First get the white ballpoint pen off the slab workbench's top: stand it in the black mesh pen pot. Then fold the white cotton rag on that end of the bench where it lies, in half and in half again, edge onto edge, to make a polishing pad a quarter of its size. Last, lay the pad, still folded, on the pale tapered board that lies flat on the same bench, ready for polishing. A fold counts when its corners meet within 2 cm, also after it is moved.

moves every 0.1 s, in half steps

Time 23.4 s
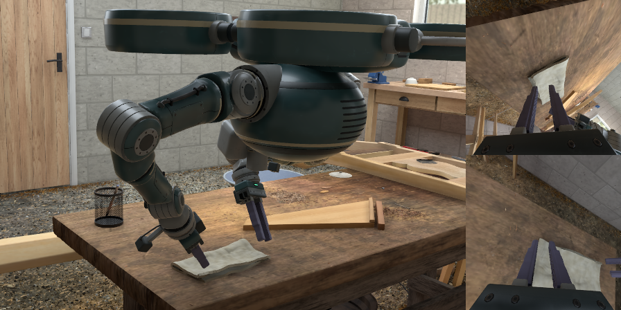C512 R525624578530581449444472422022e558575630 L487624544527573562445459572022e461541469

R509482525 L503488514494514501500
R512484530 L504490520492518502500
R521484553 L506496542487534505500e487552529
R534482577 L509498564479550508500
R540480590 L515500575476558511500
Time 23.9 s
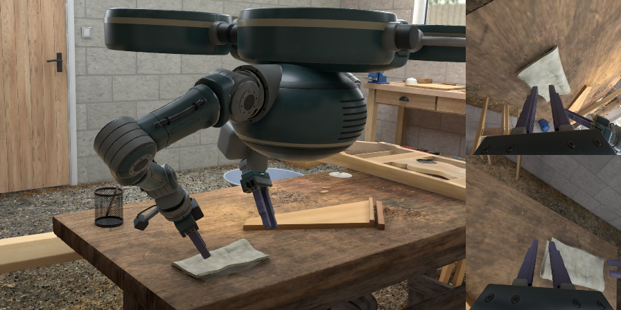C512 R529619587530581449444472422022e565569636 L489622551537579549463464586022e458552476

R543482593 L521502575472562514500
R542484589 L531504571470564514500
R539486584 L546504568470566514500
R532488569 L564502563470566514500
R524492550 L581502557472566512500e543500693
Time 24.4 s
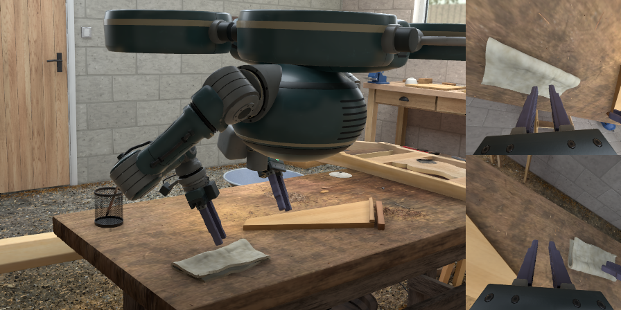C512 R540614612530581449444471422022e577558642 L500623573541591496528491595022e457571522

R514496530 L584500551474562511500e558472676
L572500543478554511500e575464648
R500500502 L558498537482544510500
L544498526487530507500
L527498515495516503500
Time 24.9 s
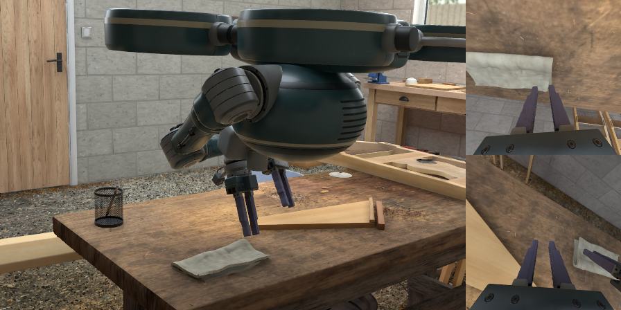C512 R542614617530581449444472422022e579556642 L516623583524590464566512574022e476564558

R500500498 L509500506498506500500
hold
L500500502502500500500
hold
hold
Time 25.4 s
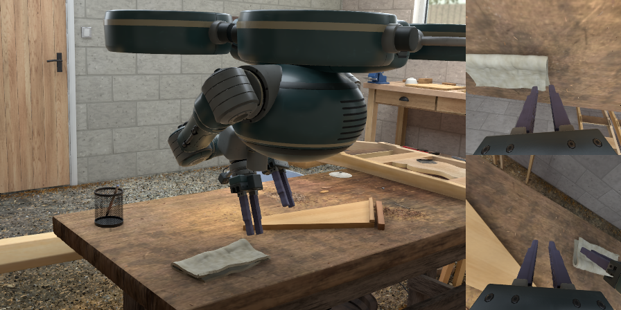C512 R542614616530581449444472422022e579556642 L519623584521590461570514570022e479563559

L502508500500502500521
L502518500502504500500
L502530498502504500500
L500538498502504500500
L500538498502506500500
